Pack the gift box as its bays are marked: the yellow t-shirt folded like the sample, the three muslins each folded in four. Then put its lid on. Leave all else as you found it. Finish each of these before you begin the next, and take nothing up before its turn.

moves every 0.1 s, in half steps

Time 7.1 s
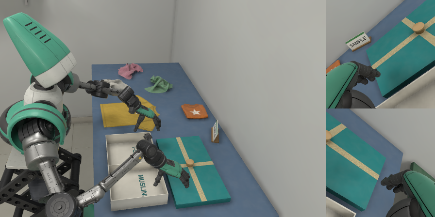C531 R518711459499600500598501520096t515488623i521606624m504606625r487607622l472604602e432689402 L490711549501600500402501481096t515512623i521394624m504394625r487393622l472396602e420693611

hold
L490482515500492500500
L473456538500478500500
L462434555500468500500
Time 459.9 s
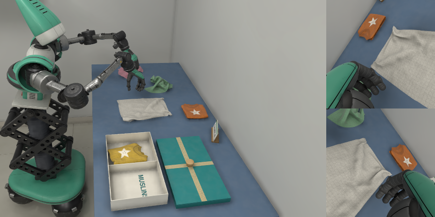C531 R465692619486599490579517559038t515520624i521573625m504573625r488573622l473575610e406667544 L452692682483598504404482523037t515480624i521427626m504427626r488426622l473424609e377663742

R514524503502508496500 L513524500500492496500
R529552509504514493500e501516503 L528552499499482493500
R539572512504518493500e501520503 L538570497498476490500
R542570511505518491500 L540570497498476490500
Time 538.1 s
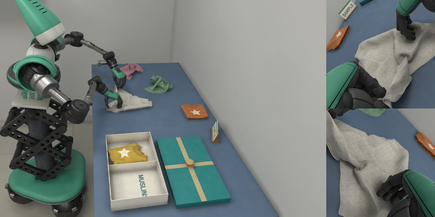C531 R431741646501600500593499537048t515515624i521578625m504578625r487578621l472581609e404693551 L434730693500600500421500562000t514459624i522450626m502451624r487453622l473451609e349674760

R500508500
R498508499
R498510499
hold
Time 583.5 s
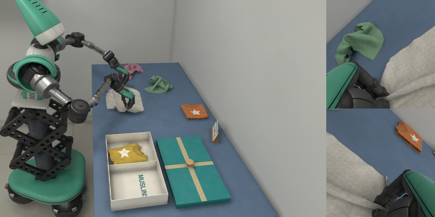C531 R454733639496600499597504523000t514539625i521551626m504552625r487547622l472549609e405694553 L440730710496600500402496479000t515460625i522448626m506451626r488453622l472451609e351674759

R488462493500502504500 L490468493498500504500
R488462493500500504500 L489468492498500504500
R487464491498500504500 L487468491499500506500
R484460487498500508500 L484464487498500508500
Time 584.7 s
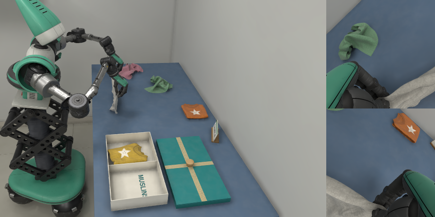C531 R441708630476597495595524521000t515540624i522552626m504552625r487547622l472549609e407683549 L427706700476597495405476480000t515459625i522448626m506451626r488453622l472451609e355666758

R475454480495500513500e506470494 L476454481497500514500
R474454481497500514500e504460488 L476454481498500512500
R475458482498500512500e500458487 L476456481498500512500
R484472487498500508500e500472491 L484472487
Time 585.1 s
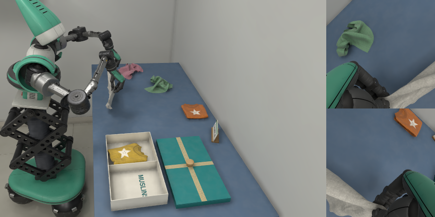C531 R436699626468594493592533520000t515540624i522552626m504552625r487547622l472549609e407676547 L421697696468594494408467481000t515459625i522448626m506451626r488453622l472451609e358662757

hold
L500500500499500502500
hold
hold
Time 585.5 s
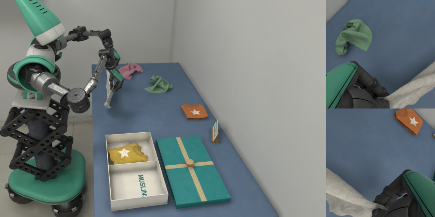C531 R435697625466594492592535520000t515540624i522552626m504552625r487547622l472549609e407675547 L421696696466594493408465481000t515459625i522448626m506451626r488453622l472451609e359662756

L498500499
hold
hold
hold
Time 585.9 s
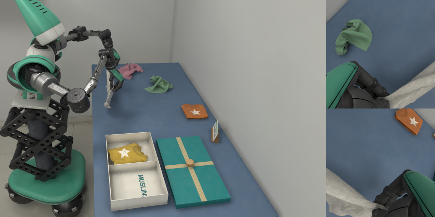C531 R435697625466594492592535520000t515540624i522552626m504552625r487547622l472549609e407675547 L421696696466594493408465481000t515459625i522448626m506451626r488453622l472451609e359662756

hold
hold
hold
hold
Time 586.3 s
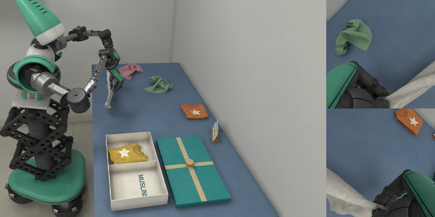C531 R435697625466594492592535520000t515540624i522552626m504552625r487547622l472549609e407675547 L421696696466594493408465481000t515459625i522448626m506451626r488453622l472451609e359662756

hold
hold
hold
hold
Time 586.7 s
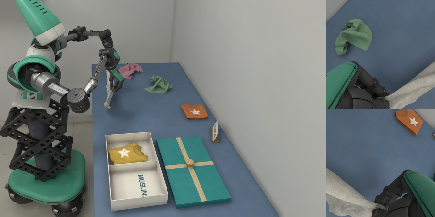C531 R435697625466594492592535520000t515540624i522552626m504552625r487547622l472549609e407675547 L421696696466594493408465481000t515459625i522448626m506451626r488453622l472451609e359662756

hold
hold
hold
R491500495500500504500 L491502495500500504500
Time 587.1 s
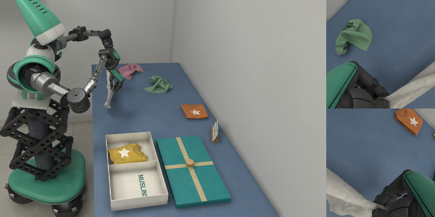C531 R435697625466594492592535520000t515540624i522552626m504552625r487547622l472549609e407675547 L421696696466594493408465481000t515459625i522448626m506451626r488453622l472451609e359662756

R483502489501500507500e491490486 L482504491498500508500
R481502485500500509500e490484481 L477506488497500510500
R481502485498500508500e491484484 L476504490497500510500
R478502486497500510500e493488487 L476506490497500510500
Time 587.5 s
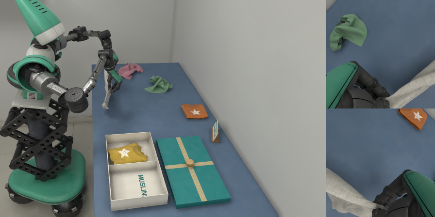C531 R431698623461592492590540520000t515540624i522552626m504552625r487547622l472549609e406673544 L416697694460591492410460481000t515459625i522448626m506451626r488453622l472451609e359662756

R482502488499500511500e493488487 L482506491498500508500
R497512494500500509500e496488491 L496514495498500508500
R513518500e499494497 L512520499
R520524504498500504500 L520524504500500504500
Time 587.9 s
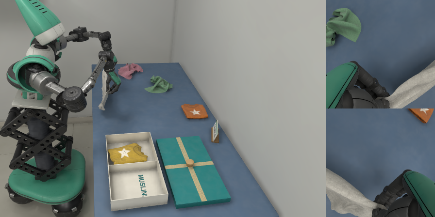C531 R430699621456589491587545520000t515541624i522552626m504552625r487547622l472549609e405671542 L414699693456589491412455482000t515459625i522448626m506451626r488453622l472451609e360663756

R522524505 L522524505
R522524505499500502500 L522524505499500502500
R523524503501500503500 L522524505499500502500
R527526505 L526526507
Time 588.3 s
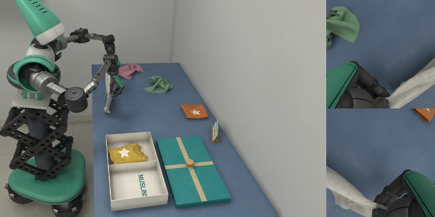C531 R435705622454588491586547520000t515541624i522552626m504552625r487547622l472549609e406673544 L420704694454588490413453482000t515459625i522448626m506451626r488453622l472451609e362665755

R530528507500500500500 L530528507
R535530507499500497500 L533530506
R533530506 L535530507501500498500
R533528506 L533528506
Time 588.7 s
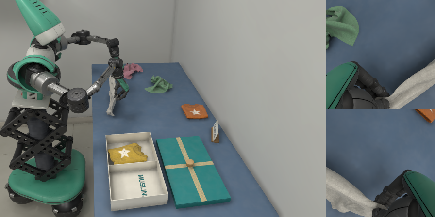C531 R441711623454588490586547520000t515541624i522552626m504552625r487547622l472549609e407675547 L426710695454588491414453482000t515459625i522448626m506451626r488453622l472451609e365667753

R533528506501500498500 L533528506500500496500
R535528507502500496500 L535528507e511504492
R535528507500500496500 L534530509502500496500
R536528508500500496500 L535528507502500496500
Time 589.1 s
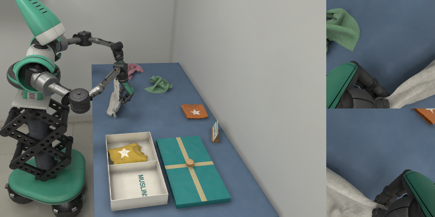C531 R448717625456589491587545520000t515541624i522552626m504552625r487547622l472549609e409677550 L433716696455589491413455482000t515459625i522448626m506451626r488453622l472451609e367669751

R535528507 L535528507500500496500
R535528507502500496500 L535528507
R535528507 L535530507500500496500
R535528507500502496500 L535530507
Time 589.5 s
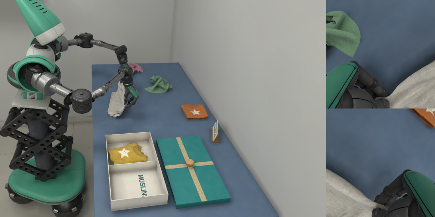C531 R456723626457590491588544521000t515541624i522552626m504552625r487547622l472549609e410679553 L441722698457590491412456482000t515459625i522448626m506451626r488453622l472451609e370671748

R535530507500502496500 L535528507502500496500
R535530507500500496500 L535528507502500496500
R535528507502500496500 L535528507
R535524507502500496500 L534526509500500496500
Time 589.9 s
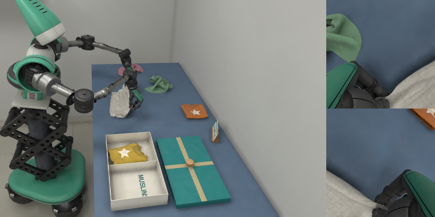C531 R463729628459591492589542520000t515541624i522552626m504552625r487547622l472549609e411681557 L448728700459591492411458482000t515459625i522448626m506451626r488453622l472451609e374674745

R535520507500500496500 L535522507500500496500
R535518507500500496500 L535520507500500496500
R535518507500500496500 L535518507500500496500
R536520508503500495500 L535518507502500496500e518500480
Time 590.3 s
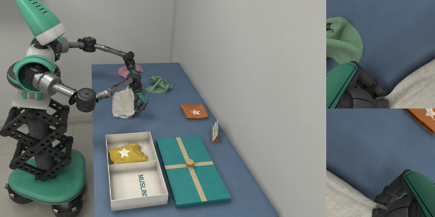C531 R470733629461592492590540520000t515541624i522552626m504552625r487547622l472549609e413682562 L455733701461592492410460482000t515459625i522448626m506451626r488453622l472451609e377676741

R535520507 L535518507502500496500
R530516507500500496500 L531514505502500496500
R527510505500500496500 L526512507500498496500
R526506507500500496500m501488494 L524508506500500496500
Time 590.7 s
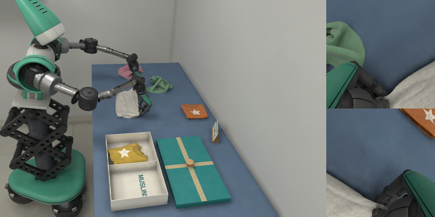C531 R476737631463593492590538521000t515541624i522552626m504552625r487547622l472549609e414683567 L461736702463592493409462482000t515459625i522448626m506451626r488453622l472451609e380676737

R525506504500500496500 L526508507500500496500
R524508506500500496500 L525508504502500496500
R523508503 L522508505502500496500
R516504504501500498500 L515506501
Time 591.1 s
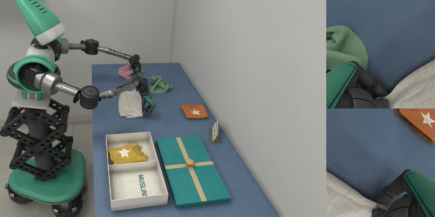C531 R482738632466594493591535521000t516541624i522552626m507552626r487547622l472549609e415683571 L467738703465593493408464481000t515459625i522448626m506451626r488453622l472451609e382677734

R506500501
hold
hold
hold
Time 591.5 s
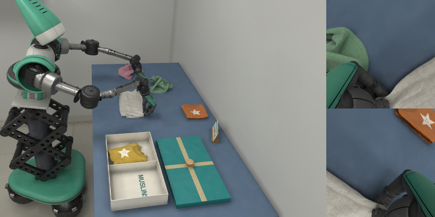C531 R483739632466594493591535521000t516541624i522552626m507552626r487547622l472549609e415683571 L468738704466594493408465482000t515459625i522448626m506451626r488453622l472451609e383677733

R500500500t505536480i497478489m497489494r500502500l500502500 L502498501t505462479i497521490m499510494r500498500l500499500
R502500501t502517492i498493496m497499497r500508500l499508501 Lt502482491i498504497m499498497r499489501l499492501
Rt500492499i499512500m498512499r499518501l499518501 Lt500508499i499489500m499485500r500485500l499482501
Rt500482501i500516500m500515500r500520500l500517500 L500498500501498498500t500518500i500483499m500481500r500483500l500480500
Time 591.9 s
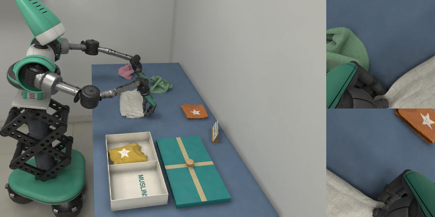C531 R483739632466594493591535521000t514542623i521555626m504554624r487555622l471557610e415683572 L468738704466594493408465481000t515457623i521444626m504446625r487444623l471443610e383677733

R501498498501502498500t501479501i500519499m500518501 Lt500523501i500483499m500481500r501490499l501486499
Rt500486501i500510499m500510501r501508499l501507499 L502498501t500515501i500489500m500490500r500491499l501493499
R501498498t500496500m500504500l501505499 Lt500505500i500497500m500497500
R502498501i500499500 Lt500499500i500501500r500496500l501498500
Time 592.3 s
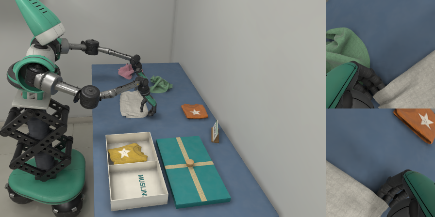C531 R483739632467594494592534521033t515523624i521571625m504571625r488570622l472571609e415683571 L469738704467594493408466480034t515478624i521429626m504429625r488431621l472429609e383677733

Rm500499500 L501498498
hold
R500498500 L502498501
hold
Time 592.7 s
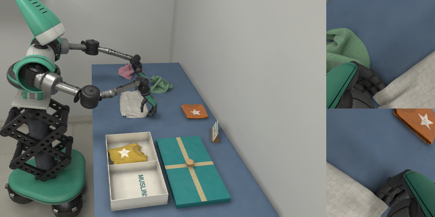C531 R484738632467594494592534520032t515523624i521570625m504570625r488571622l473572609e415683572 L469738704466594493408466481031t515476624i521430625m504430625r488430622l473427609e383677732

hold
hold
R502486501500500491500t500494500i500506500m500506500r500506500l500506500 L500484500500500491500t500506500i500495500m500495500r500494500l500495500
R502472501501500485500t500488500i500512500m500512500r500512500l501509500 L501472498502500483500t500511500i500489500m500489500r500489500l500491500
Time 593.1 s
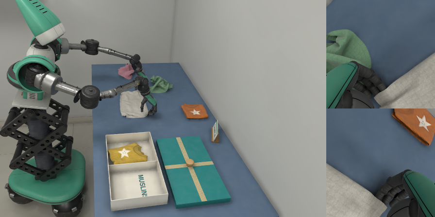C531 R484738632468595494592532520033t515523624i521571625m504571625r488572622l473573609e415683571 L469737704468595493407467481033t515477624i521429625m504429625r488428622l473426609e382677733

R502462501503500481500t500488500i500512500m500512500r500512500l500512500 L502462501504500480500t500512500i500488500m500488500r500488500l500488500
R500462500504500480500r500507500 L501464498504500480500
R503464499504500480500 L502464501503500481500
R498466499505496482500 L501464498503504481500e483484523
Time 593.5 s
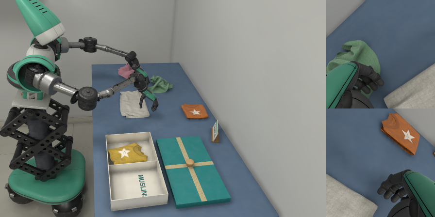C531 R485730632484599496596517521057t515511624i521583625m504583625r488583622l472585609e414682565 L470729704483599496404483480056t515489624i521417625m504417625r488417622l473414609e378675739

R485460499503486490500 L493458496502514488500
R467452498500476496500 L484454492500524496500
R458448498500470500500 L478450490500530500500
R458448498500470500500e493478467 L477450488500532500500
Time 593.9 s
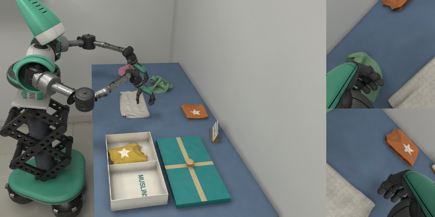C531 R479720632488599495592513537057t515511624i521583625m504583625r488583622l472585609e412680558 L467720702487599499401487496057t515489624i521417625m504417625r488417622l473414609e375671743

R458450498499470502500 L478450490500532500500
R458450498499468502500 L477450488499532502500
R456448497499468502500 L479448489499532502500
R456448497500468500500 L477450488499532502500
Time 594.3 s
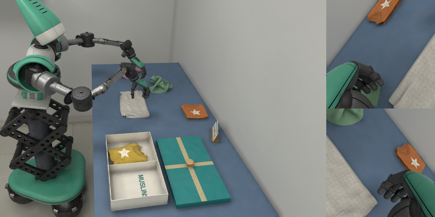C531 R472712632489599492583514554057t515511624i521583625m504583625r488583622l472585609e410676553 L463711700487599502402487516057t515489624i521417625m504417625r488417622l473414609e373669746

R456448497500470500500 L478448490500532500500e491480509
R458450498500470500500 L476450490500532500500e491480509
R457448500499468502500 L477450488500532500500e492482507
R456450497499468502500 L477450488499530502500
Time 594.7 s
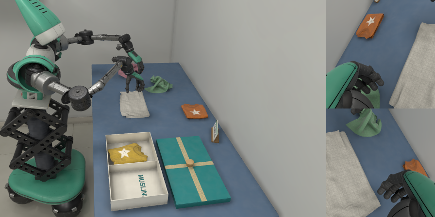C531 R462700631491599489567514573057t515511624i521583625m504583625r488583622l472585609e409673549 L458700698488599505409487540057t515489624i521417625m504417625r488417622l473414609e371665748

R458448498502470501500 L479448489499530502500
R461452497502472501500 L481454490500530500500
R473468499499480502500 L486470492500520500500
hold
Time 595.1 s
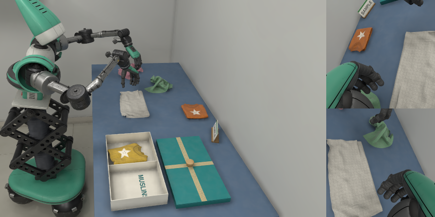C531 R455692631493599488554514583057t515511624i521583625m504583625r488583622l472585609e408671547 L454692696489599507417487555057t515489624i521417625m504417625r488417622l473414609e371663748

hold
L502500501
hold
R496508507503494499500m500501500r500501500l500501500 L506508494498506499500t500501500m500499500r500499500
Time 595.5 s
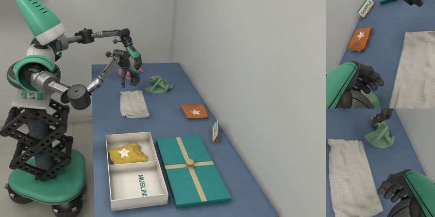C531 R456692631493599488554514583057t515511624i521583625m504583625r488583622l472585609e408671547 L455692696488599507417486555057t515489624i521417625m504417625r488417622l473414609e371663748

R492524523504482500500 L515524481496518498500
R490540536504472500500 L523540469495528497500
R493544539505468498500 L529544463496532495500
R491544538505468498500 L529544466496530495500
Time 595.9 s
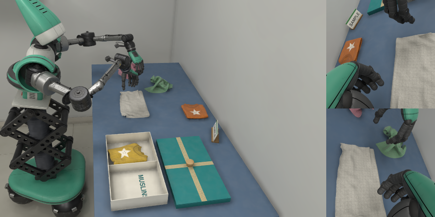C531 R454699637495599490540511591058t515510624i521583625m504583625r488584622l472586609e409674550 L459699691491599506427489568058t515490624i521417625m504416625r488416622l473414609e375667744

R489542537505468498500 L528540465496530495500
R488544539505468498500 L527540467495530497500
R490544540507468499500e507518524 L527542467495532497500
R491544538506468501500 L528544465496532495500
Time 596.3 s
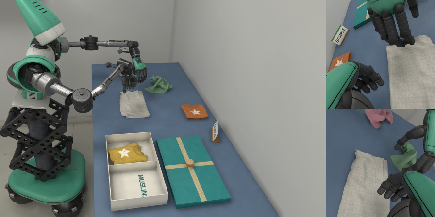C531 R452709646498600494516507599058t515510624i521583625m504583625r488584622l472586609e410679554 L466708683495600504446494584058t515490624i521417625m504416625r488416622l473414609e381671736

R491542538505468498500 L528544465494530494500
R488544539505468498500 L527542467494530494500
R488542539505468498500 L527542467495530497500
R491542538504468500500 L528542465496530495500
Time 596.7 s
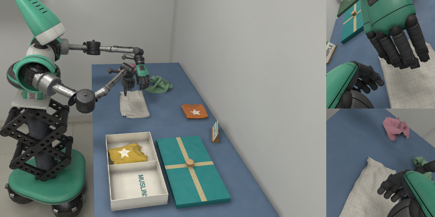C531 R450716653499600496496504600058t515510624i521583625m504583625r488584622l472586609e412683561 L471716677498600501462498593058t515490624i521417625m504416625r488416622l473414609e387675726

R491542538505468498500 L528542465496530495500
R492544532504474500500 L522542471497524496500
R495542522503486499500 L511542479498514499500
R498542512 L504542488
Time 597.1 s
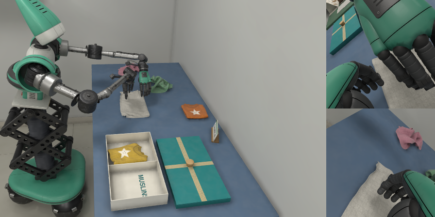C531 R449726660500600499478501598058t515510624i521583625m504583625r488584622l472586609e413688568 L475726671499600499478501598058t515490624i521417625m504416625r488416622l473414609e392677712

R499542511 L500542491
R501542512 L500542491
R501542512 L501542489
R501542512 L504540488
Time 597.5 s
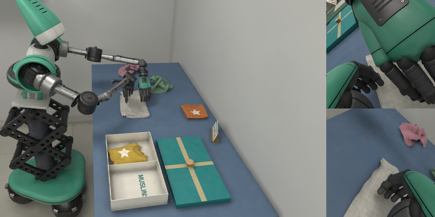C531 R449734662500600499478501598058t515510624i521583625m504583625r488584622l472586609e412691570 L475733669499600499478501598058t515490624i521417625m504416625r488416622l473414609e392680708

R499544511 L502542488
R500532509e499508506 L500534491
R500516504e501500503 L500516496
hold
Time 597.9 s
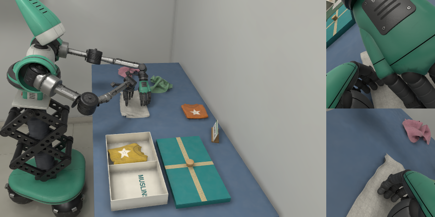C531 R449741663500600499478501598058t515510624i521583625m504583625r488584622l472586609e411693571 L476740667499600499478501598058t515490624i521417625m504416625r488416622l473414609e393682704

L500498500
hold
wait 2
R500502500 L500500500
R498504499 L500504500
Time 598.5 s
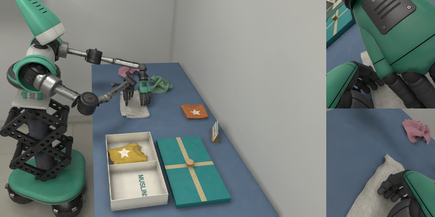C531 R449741663500600499478501598058t515510624i521583625m504583625r488584622l472586609e411693571 L476740667500600499478501598058t515490624i521417625m504416625r488416622l473414609e393682704

R497508501 L500508500
R500508500 L498510499
R500510500 L497510501
R500510500 L499510502
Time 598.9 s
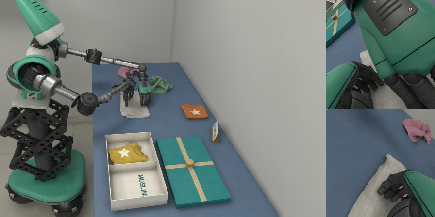C531 R449742663500600500478500598058t515510624i521583625m504583625r488584622l472586609e411694571 L476741667500600499478501598058t514490624i521417625m504417625r488416622l473414609e393682703

R500512500 Li500499500
hold
Ri500501501m500501501 Lt501499500
hold
Ri500502500
Lt502499500
hold
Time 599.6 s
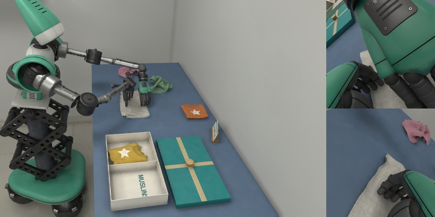C531 R449742663500600500479500598058t515510624i521583625m504583625r488584622l472586609e411694571 L476741667500600499478501598058t515490624i521417625m504417625r488416622l473414609e393682702

Rm500502501
Ri500502501 Li500499500
R501510498499500502500 Lm500500501
hold
Ri501502500m500502501
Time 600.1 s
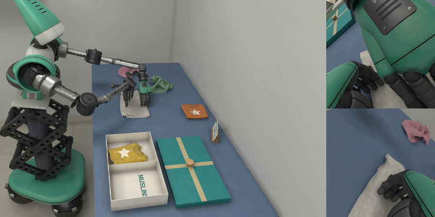C531 R449742663500600501479499598058t515510624i521583626m504583625r488584622l472586609e411694571 L476741667500600499478501598058t515490624i521417625m504417625r488416622l473414609e393682703

L499512502t502499501
hold
Lm499499501
Rt500501501m500503501 L499512502
hold
Ri500501499m500503500 Lm500498501
hold
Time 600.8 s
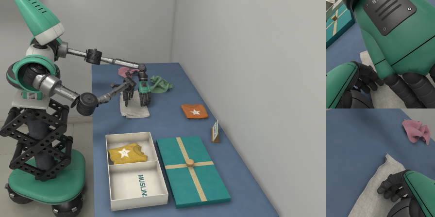C531 R449742663500600500479500598059t515510625i522584626m504584626r488584622l472586609e411694571 L476741667500600499478501598058t515490625i521416625m504417625r488416622l473414609e393682703

R501510498t500502500i499500500m500499500r500496500l500495500 Lt502498500
R501510498502500501500t501508499i499496500m500497500r500495500 L499510502
Rt501513498i500493500m500495499 Lm500498500
Rt501514499i500493500m500495500r500497500l500498500 Lt502499499
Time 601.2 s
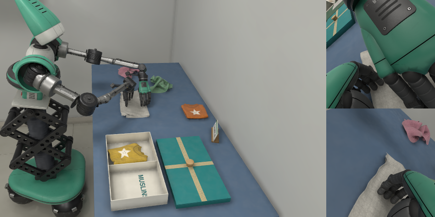C531 R449742663500600501479499598052t515514624i521581625m504582625r488580622l472581609e411694571 L476741667500600499478501598058t515489625i521416625m504417626r488416622l473414609e393683703

Rt501509499i500495500m500495500r500496500l500496500 Lm500498500
Rt500504500i500496500m500495500r500494500l500494500
Rt500501500r500494500l500494500 Li500501500
Rt500499500m500497500r500495500l500495500
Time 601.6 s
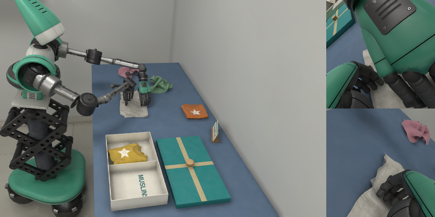C531 R449742663500600501479499598039t515522624i521576625m504576625r488574622l472576609e411694571 L476741667500600499478501598058t516489624i521416625m504416625r488416622l473414609e393683703

Rm500498500r500496500 L500510500502500501500
Rt500501500i500497500m500498500l500498500 Lt500497501i500502500m500501501r500502500l500501500
Rt501514498i500491499m500495499 Lt499494501i500505500m500504501r500505500l500504500
Rt503528492i500484497m500491498l500499500 Lm500505500
